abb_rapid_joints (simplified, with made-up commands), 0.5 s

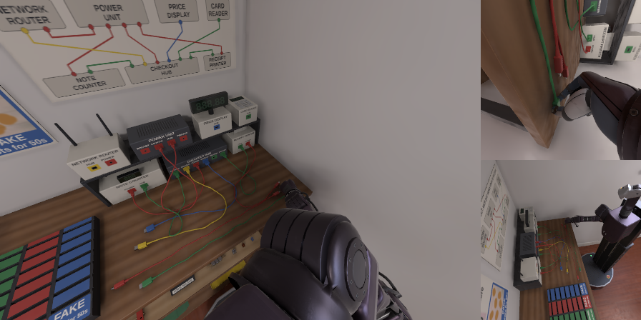R joints -41 14 41 116 -5 -45 -9, 171 -533 11, -21 -68 -70, 95 -31 0, 3, tips 12 29 104, 13 52 106, 6 37 57, -8 33 51, -17 33 46. Torso joints 699. Base. Head -52 45. Camera 99 -66 623, 44 -56 -71, -79 -61 0
MoveAbsJ [-41.2,14.1,41.3,115.9,-4.8,-45.2,-8.9], v10, fine, tool0;
g_MoveTo 2.6;
Set_thumb [12.3,28.9,104.2];
Set_index [13.1,51.6,106.0];
Set_middle [5.6,36.7,57.0];
Set_ring [-8.0,33.5,51.2];
Set_little [-17.4,32.9,46.0];
Set_torso [699.0];
Set_base [0.0,0.0,0.0];
Set_head [-52.0,44.9];

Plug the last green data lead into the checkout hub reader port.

MoveAbsJ [-46.8,18.4,44.2,122.8,3.9,-50.1,-9.4], v80, fine, tool0;
g_MoveTo 0.0;
Set_thumb [14.7,43.4,98.8];
Set_index [15.9,34.4,99.6];
Set_middle [5.6,37.8,53.0];
Set_ring [-8.0,33.9,48.3];
Set_little [-17.6,33.8,43.3];
Set_base [0.1,0.0,0.0];
Set_head [-51.9,44.9];
